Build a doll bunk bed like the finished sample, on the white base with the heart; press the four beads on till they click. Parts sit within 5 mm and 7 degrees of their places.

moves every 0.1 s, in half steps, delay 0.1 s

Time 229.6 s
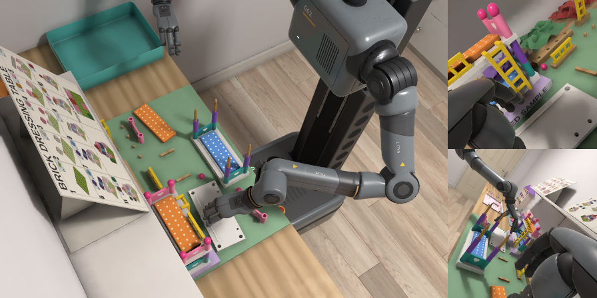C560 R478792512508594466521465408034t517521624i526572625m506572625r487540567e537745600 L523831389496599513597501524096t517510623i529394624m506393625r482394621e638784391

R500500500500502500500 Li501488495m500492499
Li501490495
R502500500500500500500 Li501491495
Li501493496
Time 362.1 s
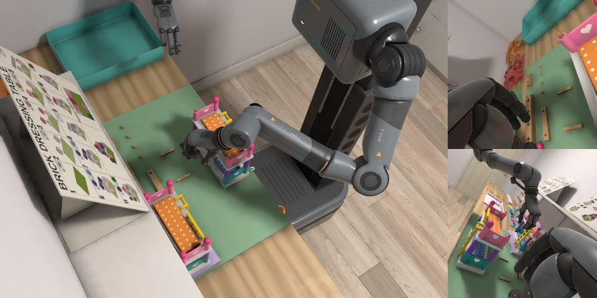C560 R478792511508594467520466408022t517528623i525566624m506566624r487540566e519699588 L500803417484596478587504451028t517475623i526431625m506431625r487460567e612770389

L468518494493464504500
L470518494493464504500
L468518494493464504500
L468520494493464504500
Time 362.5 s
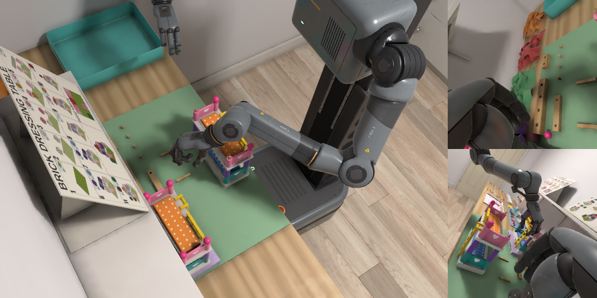C560 R478792511508594467520466408022t517528623i525566624m506566624r487540566e519699588 L493807416488595470597504476028t517475623i526431625m506431625r487460567e607776398

L468518494492464502500
L468518492492464502500
L470520492492466502500
L472524493492466502500
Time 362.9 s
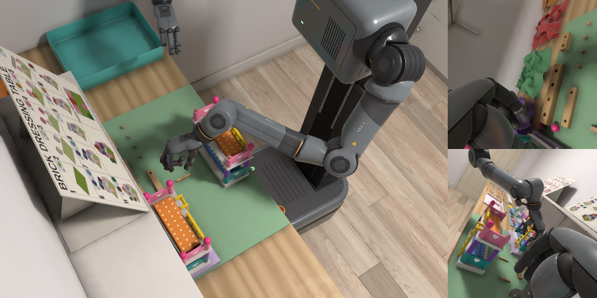C560 R478792511508594467520466408022t517528623i525566624m506566624r487540566e519699588 L485811414498593462600505506028t517475623i526431625m506431625r487460567e596779409

L477524496494468501500e460492524
L487516498496480501500e473490509
L497506496498492500500
hold
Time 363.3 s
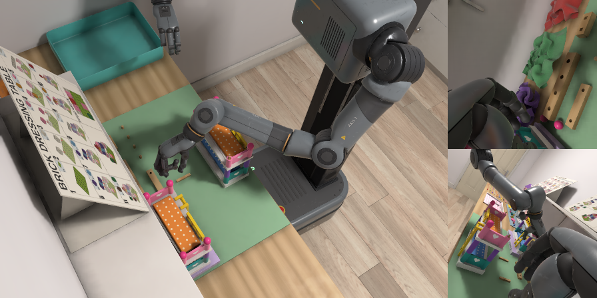C560 R478792511508594467520466408022t517528623i525566624m506566624r487540566e519699588 L482815413504591460597506522028t517475623i526431625m506431625r487460567e590777412

hold
hold
hold
B504500500
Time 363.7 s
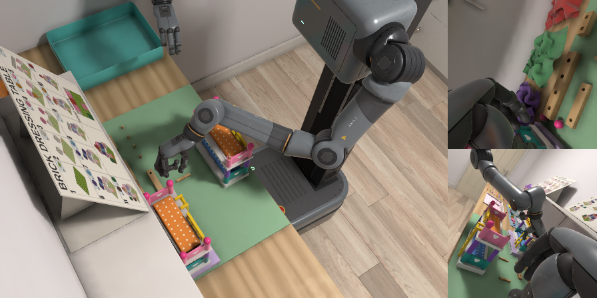C560 R478792511508594467520466408022t517528623i525566624m506566624r487540566e519699588 L482815413504591460597506522028t517475623i526431625m506431625r487460567e591777412

B515500500
B531500500
B543500500
L489508494 B547500501
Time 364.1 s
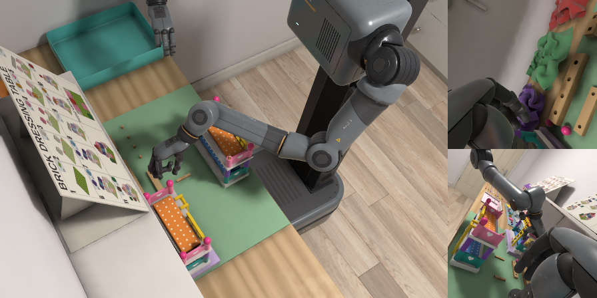C560 R469791506507594467520466408022t517528623i525566624m506566624r487540566e509699583 L473814408503591459597506521028t517475623i526431625m506431625r487460567e581777407

B542500501
B530500501
B513500500
hold
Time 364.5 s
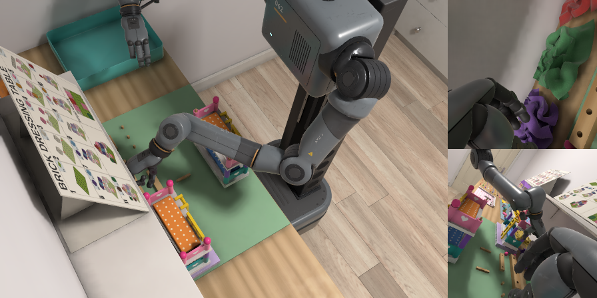C560 R455793497509594468520466408022t517528623i525566624m506566624r487540566e497699576 L459816400505592460597505522028t517475623i526431625m506431625r487460567e569777400

hold
hold
hold
hold
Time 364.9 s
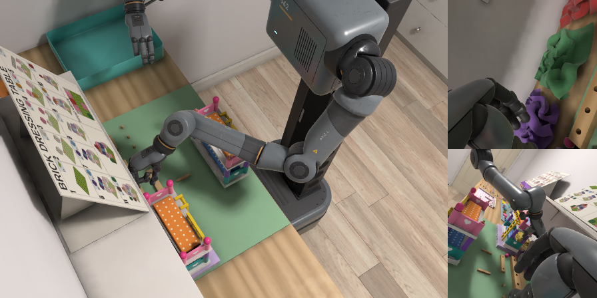C560 R457792499508594467520466408022t517528623i525566624m506566624r487540566e498699576 L462814401503591459597506522028t517475623i526431625m506431625r487460567e569777401

hold
hold
hold
Le496492482
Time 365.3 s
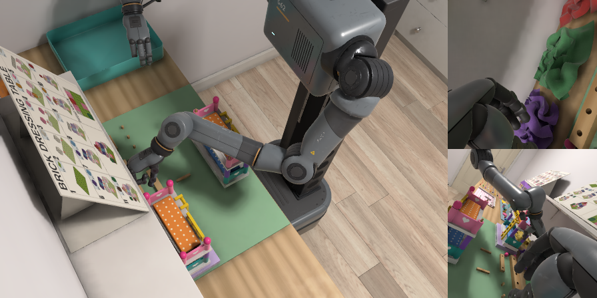C560 R457792499508594467520466408022t517528623i525566624m506566624r487540566e498699576 L461815401504591460597506522028t517475623i526431625m506431625r487460567e569777400

Le489474455
Le483460436
Le479450433
L502498500e475446438
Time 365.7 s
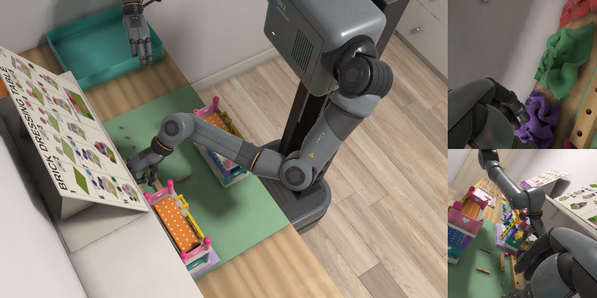C560 R457792499508594467520466408022t517528623i525566624m506566624r487540566e498699576 L461815401504591459597506522028t517475623i526431625m506431625r487460567e567773392

L500496500e473442444
Le472438451
Le474442462
L500500498
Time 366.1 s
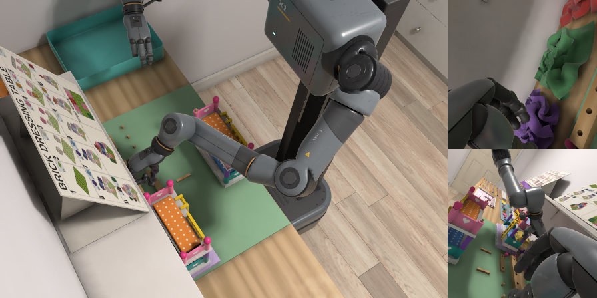C560 R457792499508594467520466408022t517528623i525566624m506566624r487540566e498699576 L461815401503591459598506521028t517475623i526431625m506431625r487460567e561760380

hold
hold
hold
hold
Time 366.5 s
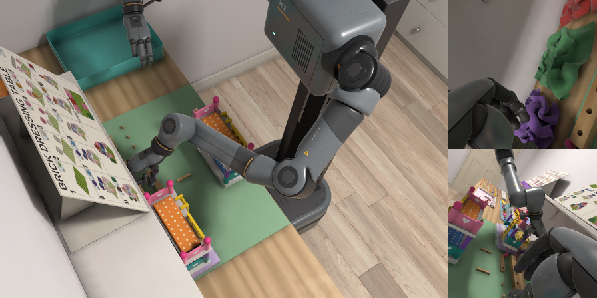C560 R457792499508594467520466408022t517528623i525566624m506566624r487540566e498699576 L461815401504591459598506521028t517475623i526431625m506431625r487460567e560756378

L503508495
L506520489
L509538484
L509552484e507510503
